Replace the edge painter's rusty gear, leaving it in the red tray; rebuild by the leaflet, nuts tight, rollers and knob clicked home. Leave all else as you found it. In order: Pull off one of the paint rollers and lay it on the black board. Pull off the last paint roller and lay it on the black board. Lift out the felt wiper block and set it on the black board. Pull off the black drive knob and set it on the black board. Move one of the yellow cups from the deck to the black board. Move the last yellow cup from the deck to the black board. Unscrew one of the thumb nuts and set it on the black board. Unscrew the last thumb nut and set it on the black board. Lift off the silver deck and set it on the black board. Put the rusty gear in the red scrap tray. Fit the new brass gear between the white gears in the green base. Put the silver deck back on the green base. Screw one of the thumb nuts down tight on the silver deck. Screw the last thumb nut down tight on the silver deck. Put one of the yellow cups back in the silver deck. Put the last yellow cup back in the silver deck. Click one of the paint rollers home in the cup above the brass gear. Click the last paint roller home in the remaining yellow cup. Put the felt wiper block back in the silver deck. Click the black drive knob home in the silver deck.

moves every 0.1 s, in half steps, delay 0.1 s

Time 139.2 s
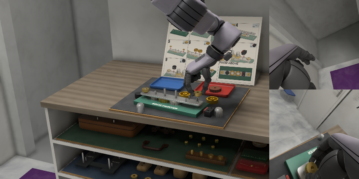C521 R549624571500600500400499509018t514528624i522563625m505560625r488543555l472540551e533541513 L322589672500600500489500401096t515512623i526395624m505394625r484394622l460398603e328556569

hold
R499504502
R497506501
R497508501
R498508499
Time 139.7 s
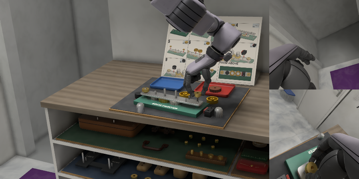C521 R549625571500600500400500509018t514528624i522563625m505560625r488543555l472540551e532542513 L322589672500600500489500401096t515512623i526395624m505394625r484394622l460398603e328556569

R500508500
R499508502
hold
hold
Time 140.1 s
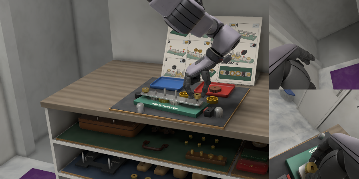C521 R549627571499600500400499509018t514528624i522563625m505560625r488543555l472540551e531543515 L322589672500600500489500401096t515512623i526395624m505394625r484394622l460398603e328556569

hold
R500504500
R500510500
R500512500
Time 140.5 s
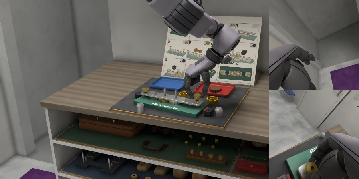C521 R549627571500600500400500509018t514528624i522563625m505560625r488543555l472540551e531544515 L322589672500600500489500401096t515512623i526395624m505394625r484394622l460398603e328556569

R501512498500504500500
R501506498500530500500
R503502497500560500500m500490496l500501500
R503500497500586500500
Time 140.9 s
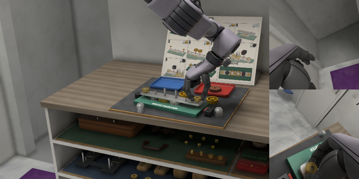C521 R549629571500600500403500523018t514528624i522563625m505560625r488543555l472540551e532542511 L322589672500600500489500401096t515512623i526395624m505394625r484394622l460398603e328556569

R503500497500600500500
R501500496500606500500
R502502494501606498500
R501502496501592498500
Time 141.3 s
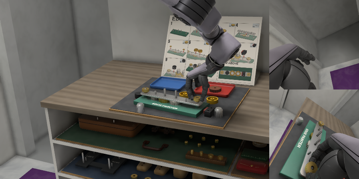C521 R549629571500600499433500574018t514529624i522563625m505561626r488543555l472541551e536534498 L322589672500600500489500401096t515512623i526395624m505394625r484394622l460398603e328556569

R500500496502574501500
R500500496502566501500
R499502497500562500500
R499500497500562500500
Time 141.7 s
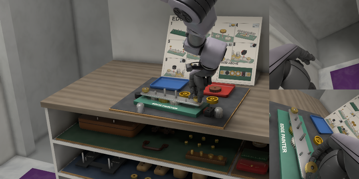C521 R549629571500600500489500599018t514529624i522564625m505561626r488543555l472541551e531533484 L322589672500600500489500401096t515512623i526395624m505394625r484394622l460398603e328556569

R499500497501566498500
R499502497501564498500t502515495i499490497m500492496
R498502499501570498500t501505499i500497499m500497499
R498502499501568498500t500499500i500501500m500499500
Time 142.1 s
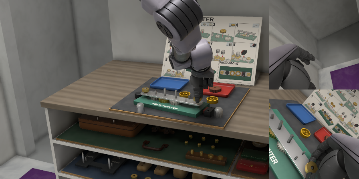C521 R549629571499600500534500594019t514529624i522564625m505561626r488543555l472541551e521542479 L322589672500600500489500401096t515512623i526395624m505394625r484394622l460398603e328556569

R499502497501548498500m500501500
R497502501i500501500
R492502516500504500500t501499500i500501500m500500499
R486502535t501497500i500503500m500502500
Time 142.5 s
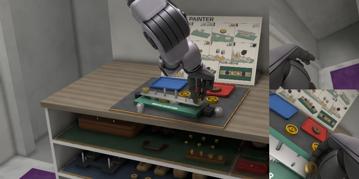C521 R549629571500600500558500582022t514527624i522566626m505563626r488543555l472541551e516547480 L323589672500600500489500401096t515512623i526395624m505394625r484394622l460398603e328556569

R498500549t501494500i501506500m500508499r500499503l500499502
R520500548t501494500i501506500m500510500r500497506l501498505
R542498529t501495500m500507500r500498507l501497506
R549498506m500502500r500499506l500498505
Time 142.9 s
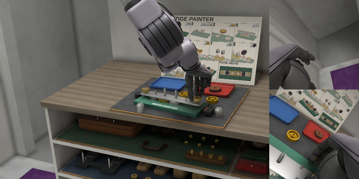C521 R549630579500600500558500581036t516519625i523571626m505570626r488542558l472539553e514551486 L322589672500600500489500401096t515512623i526395624m505394625r484394622l460398603e328556569

R542500480r500500504l500500504
R530500460t493502500r500499503l500500502
R507502449t491497500
R482506452t490492500r500500501
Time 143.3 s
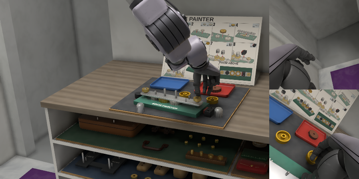C521 R557629578500600501558499581030t519528623i523573626m505573626r489540565l473538559e520546485 L323588673500600500489500401096t515512623i526395624m505394625r484394622l460398603e328556569

R464508471t493488501
R456506492t497487501l500500501
R460500515t501492501
R473500530t503499501
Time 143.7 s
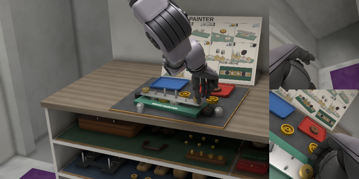C521 R551630573500600500558500581041t510516624i523573626m505573626r489540566l473537559e516547482 L322589672500600500489500401096t515512623i526395624m505394625r484394622l460398603e328556569

R496500539t504504501
R517500539t504507500
R536498523t503507500
R546498503t501509499
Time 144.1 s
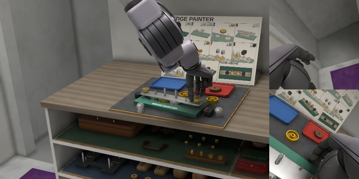C521 R550630580500600500558500581043t515514625i523573626m505573626r489540566l473537560e514551486 L322589672500600500489500401096t515512623i526395624m505394625r484394622l460398603e328556569

R541498477t498508499
R527500459t495504499
R501504453t495499500
R481504460t495494501
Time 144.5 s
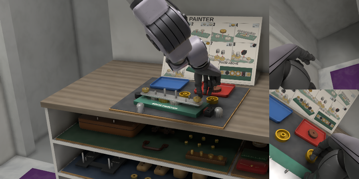C521 R557629577500600500558500581028t517530623i523573626m505573626r489540566l473537560e519546485 L323589672500600500489500401096t515512623i526395624m505394625r484394622l460398603e328556569

R467504474t497491502
R459504490t500487502
R456504513t503487502
R466502532t506493501
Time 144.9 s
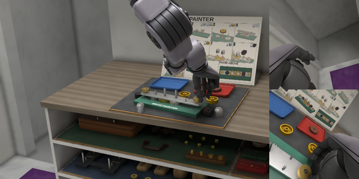C521 R553629572500600500558500581034t509523624i523573626m505573626r489540566l473537560e518546481 L323589672500600500488500401096t515512623i526395624m505394625r484394622l460398603e328556569

R492498544t505498500
R517498539t503501500
R537498521t501504500
R545500500t499506500
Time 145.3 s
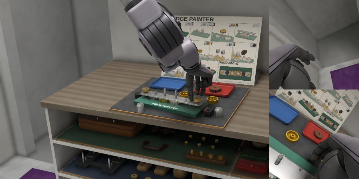C521 R551629581500600500558500581042t517516625i523573626m505573626r489540566l473537560e515551488 L322589672500600500489500401096t515512623i526395624m505394625r484394622l460398603e328556569

R539500477t497507499
R527500459t493504499
R503504454
R481504460t495495501
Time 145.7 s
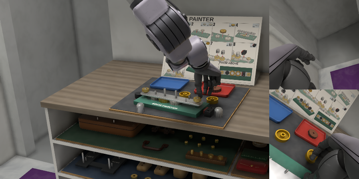C521 R557629578500600500558500581030t517528623i523573626m505573626r489540566l473537560e519548486 L323589672500600500489500401096t515512623i526395624m505394625r484394622l460398603e328556569

R465504474t497492501
R459504490t500490502
R458502514t503491501
R465500534t505495501
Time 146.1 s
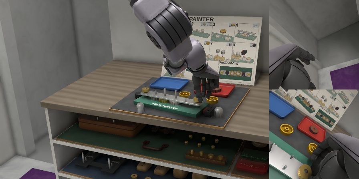C521 R551630572500600500558500581038t510520624i523573626m505573626r489540566l473537560e516547482 L323589672500600500489500401096t515512623i526395624m505394625r484394622l460398603e328556569

R492500544t505499500
R516500541t504502500
R537498521t501504500
R545498500t499505500
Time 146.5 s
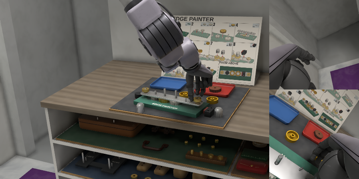C521 R550630580500600500558500581041t516516625i523573626m505573626r489540566l473537560e514551487 L322589672500600500489500401096t515512623i526395624m505394625r484394622l460398603e328556569

R539500477t497506500
R529500460t494503499
R507502455t494499500
R493504463t495495500
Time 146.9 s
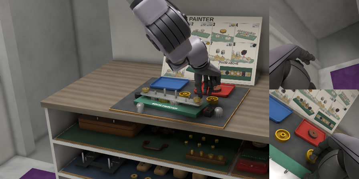C521 R557629577500600500558500581030t517528624i523573626m505573626r489540566l473537560e520546485 L323589672500600500489500401096t515512623i526395624m505394625r484394622l460398603e328556569

R489504472t497492501
R490502477t499491501
R473500487t501494501
R460500499t502499500
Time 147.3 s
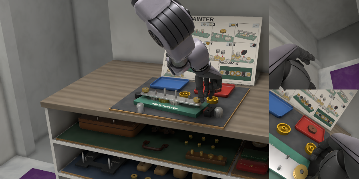C521 R555629571500600500558500581037t512520624i523573626m505573626r489540566l473537560e519544481 L322589672500600500489500401096t515512623i526395624m505394625r484394622l460398603e328556569

R464502503t502501500
hold
Rt501501500
hold
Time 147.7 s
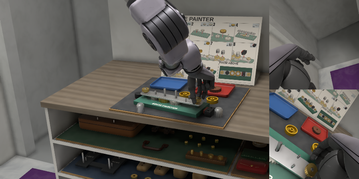C521 R550630572500600500558500581037t514520624i523573626m505573626r489540566l473537560e516546480 L322589672500600500489500401096t515512623i526395624m505394625r484394622l460398603e328556569

R499500502
R491500518
R486500535
R497500546
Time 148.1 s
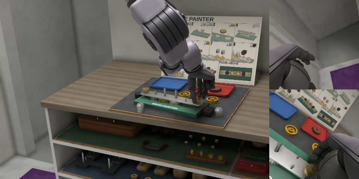C521 R549629574500600500558500581037t515520625i523573626m505573626r489540566l473537560e515549482 L323589672500600500489500401096t515512623i526395624m505394625r484394622l460398603e328556569

R518500543t500503500
R538498523
R545498500
R539500477
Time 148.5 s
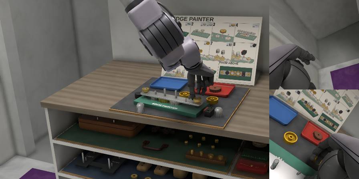C521 R552629581500600500558500581037t517521625i523573626m505573626r489540566l473537560e515551488 L322589672500600500489500401096t515512623i526395624m505394625r484394622l460398603e328556569

R526502461
R506502457t496497500
R493504463t496494500
R489504472t498492501
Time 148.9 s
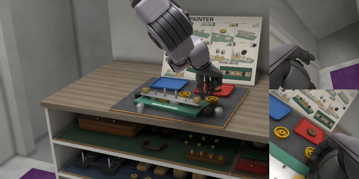C521 R557629576500600500558500581030t515528624i523573626m505573626r489540566l473537560e520546485 L323589672500600500489500401096t515512623i526395624m505394625r484394622l460398603e328556569

R490502477t500491501
R475500488
R460498499500496500500t502500500
R461502500500480500500t502502500
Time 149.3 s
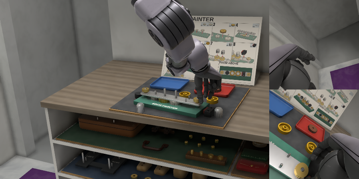C521 R553629571500600500558500582039t513519625i523573626m505573626r489540566l473537560e518545480 L323589672500600500489500401096t515512623i526395624m505394625r484394622l460398603e328556569

R478502496500462500500t501503500i500497500m500498500
R496500494500454500500t500506500i499494500m500494500
R501500498500458500500
R500500500500476500500t500505500i499494500m500494500
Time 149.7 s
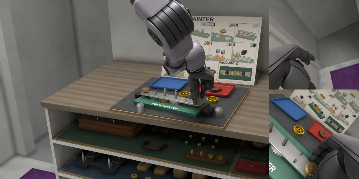C521 R549630571500600500535500594030t515524625i522568626m505569626r489540566l473537560e521542480 L323589672500600500489500401096t515512623i526395624m505394625r484394622l460398603e328556569

Rt500505500i499494500m500494500
Rt500505500i499494500m500494500
R500500500500504500500t501500500i500499500m500497500
R501500498499530502500t501508498i500494498m500496498r500500499l500500499
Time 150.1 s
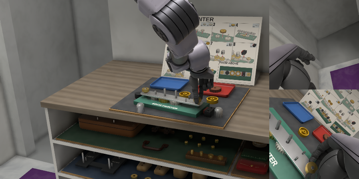C521 R549630571501600500529500596021t515527625i522564626m505563626r489540566l473537560e522541480 L322589672500600500489500401096t515512623i526395624m505394625r484394622l460398603e328556569

R501502498499562502500t502516495i499491497m500494496r500500497l500500497
R498502499500590500500t502521493i499488496m500491495
R498502499500606500500r500500497l500500497
R499500502501612498500i499488496r500500497l500500498
